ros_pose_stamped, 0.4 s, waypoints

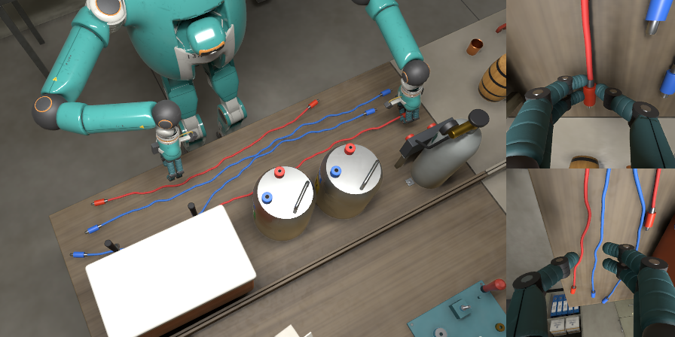R 435 -259 958, 14 -20 -97, 99 7 13, 30, tips 0 -24 146, 12 23 147, -12 23 147. L 560 502 874, 7 15 -99, -99 12 -5, 9, tips 0 13 145, 12 -11 146, -12 -14 147. Base. Camera 1000 -267 2164, -35 17 -92, 45 89 0
right_pose: {position: {x: 0.4349, y: -0.2594, z: 0.9580}, orientation: {x: 0.682, y: 0.721, z: -0.027, w: 0.121}}
right_gripper: {position: 0.0298}
right_thumb: {thumb_x: 0.0000, thumb_y: -0.0241, thumb_z: 0.1455}
right_index: {index_x: 0.0115, index_y: 0.0228, index_z: 0.1468}
right_middle: {middle_x: -0.0115, middle_y: 0.0228, middle_z: 0.1468}
left_pose: {position: {x: 0.5603, y: 0.5021, z: 0.8743}, orientation: {x: -0.662, y: 0.745, z: 0.031, w: 0.075}}
left_gripper: {position: 0.0090}
left_thumb: {thumb_x: 0.0000, thumb_y: 0.0134, thumb_z: 0.1447}
left_index: {index_x: 0.0115, index_y: -0.0112, index_z: 0.1463}
left_middle: {middle_x: -0.0115, middle_y: -0.0142, middle_z: 0.1465}
base: {forward: 0.0000, left: 0.0000, turn_left: 0.000}

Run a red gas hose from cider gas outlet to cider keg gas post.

right_pose: {position: {x: 0.4950, y: -0.1937, z: 0.9331}, orientation: {x: 0.681, y: 0.722, z: -0.025, w: 0.120}}
right_gripper: {position: 0.0296}
right_thumb: {thumb_x: 0.0000, thumb_y: -0.0246, thumb_z: 0.1458}
right_index: {index_x: 0.0115, index_y: 0.0234, index_z: 0.1467}
right_middle: {middle_x: -0.0115, middle_y: 0.0234, middle_z: 0.1467}
left_pose: {position: {x: 0.5511, y: 0.5521, z: 0.8780}, orientation: {x: -0.661, y: 0.745, z: 0.031, w: 0.078}}
left_gripper: {position: 0.0000}
left_thumb: {thumb_x: 0.0000, thumb_y: -0.0106, thumb_z: 0.1319}
left_index: {index_x: 0.0115, index_y: 0.0067, index_z: 0.1377}
left_middle: {middle_x: -0.0115, middle_y: 0.0057, middle_z: 0.1378}
base: {forward: 0.0000, left: -0.0002, turn_left: 0.000}
